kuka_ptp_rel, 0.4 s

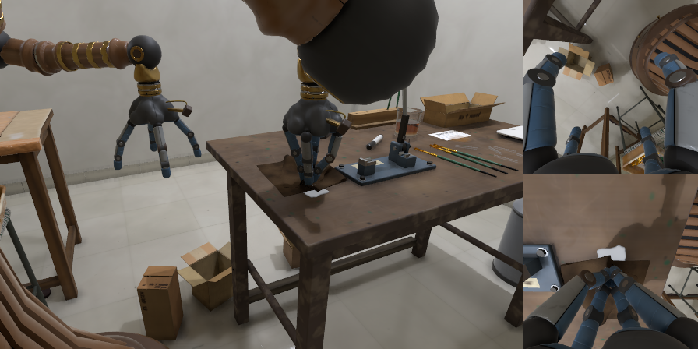R joints 21 53 -89 88 53 -90 -69, 630 33 791, 0 0 -100, -71 70 0, 0, tips 0 -8 181, 10 -2 184, -2 10 184, -9 0 183. L joints -65 -52 48 134 36 -93 123, 330 352 771, 0 0 -100, 0 -100 0, 195, tips 0 110 179, 110 0 179, 0 -110 179, -110 0 179. Torso joints 389. Camera 233 -565 1108, 38 83 -41, 91 -42 0

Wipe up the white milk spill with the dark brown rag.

R: PTP_REL {A1 6.80, A2 0.24, A3 -2.79, A4 3.59, A5 0.26, A6 -0.21, A7 -2.32}
L: PTP_REL {A1 0.00, A2 0.01, A3 -0.04, A4 -0.08, A5 -0.03, A6 0.07, A7 -0.03}
